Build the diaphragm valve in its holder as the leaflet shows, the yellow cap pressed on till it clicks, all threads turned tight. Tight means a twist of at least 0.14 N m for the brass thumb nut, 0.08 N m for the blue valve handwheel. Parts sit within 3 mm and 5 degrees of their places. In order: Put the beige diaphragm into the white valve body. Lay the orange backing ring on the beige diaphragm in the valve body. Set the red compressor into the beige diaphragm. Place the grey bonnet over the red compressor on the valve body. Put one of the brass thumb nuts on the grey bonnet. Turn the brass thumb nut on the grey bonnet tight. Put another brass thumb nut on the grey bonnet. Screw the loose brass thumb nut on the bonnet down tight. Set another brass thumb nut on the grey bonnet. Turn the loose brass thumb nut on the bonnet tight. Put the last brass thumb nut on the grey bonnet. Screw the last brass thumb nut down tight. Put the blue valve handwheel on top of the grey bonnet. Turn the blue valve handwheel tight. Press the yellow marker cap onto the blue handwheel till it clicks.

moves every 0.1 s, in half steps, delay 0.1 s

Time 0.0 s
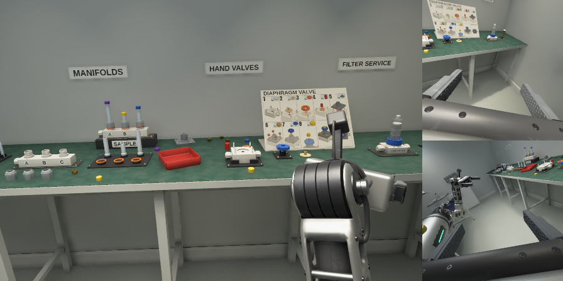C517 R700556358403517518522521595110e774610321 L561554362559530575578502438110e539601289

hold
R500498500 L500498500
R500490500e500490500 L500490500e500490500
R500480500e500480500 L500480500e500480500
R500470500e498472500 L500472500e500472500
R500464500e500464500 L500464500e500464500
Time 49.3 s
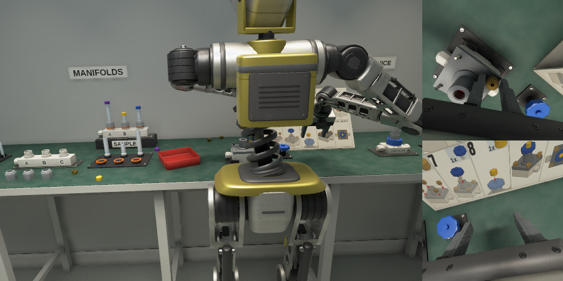C517 R605588538501585552600500498076e652552455 L539596542500600500585500553028e472523523

L500502500500380500500e499508498
L500500500500388500500
L500500500500414500500
L498502499498452499486
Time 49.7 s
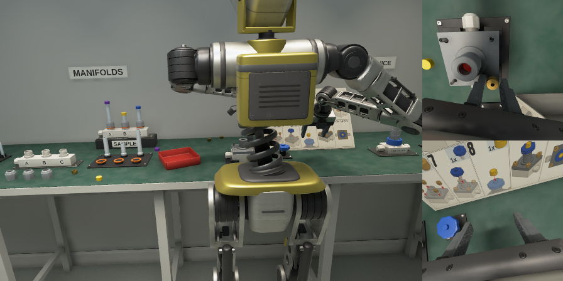C517 R605588538501585552600500498076e652552455 L539596542501600500516500599028e472525522

L500500500500522500500
L500500500500584500500
L500500500500614500500
L500500500500618500500
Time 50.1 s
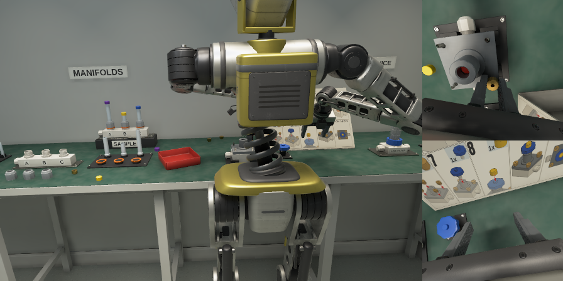C517 R605588538501585552600500498076e652552455 L539596542500600500533500594021e471525522

L500500500500618500500
L500500500501620498504
L500500500501620498500e503486503
L500500500501618498500
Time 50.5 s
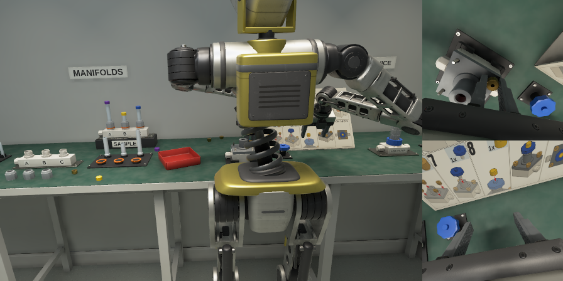C517 R605588538501585552600500498076e652552455 L539596542500600499594500533021e472523523

L500500500501618498500
L500500500501618498500
L500500500501618498500
L500500500501620498500
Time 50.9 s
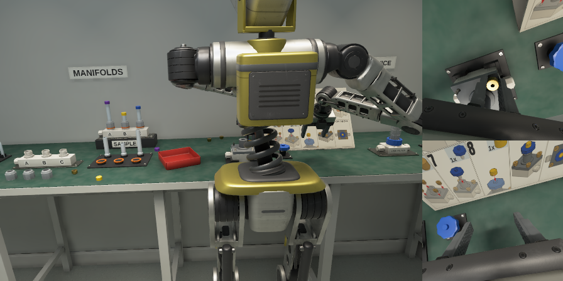C517 R605588538501585552600500498076e652552455 L539596542500600499579500439021e473521523

L500500500501620498500
L500500500501618498500
L500500500500618500500
L500500500500618500500
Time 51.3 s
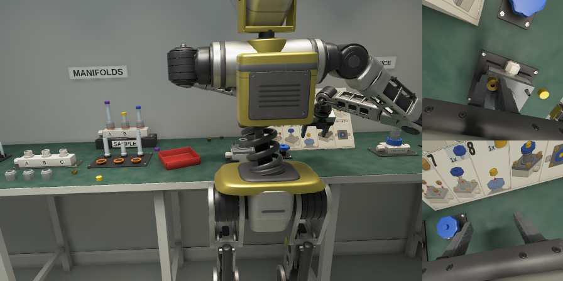C517 R605588538501585552600500498076e652552455 L539596542500600499502499400021e473520524

L500500500501618498500
L500500500501620498500
L500500500500620500500
L500500500502618501500
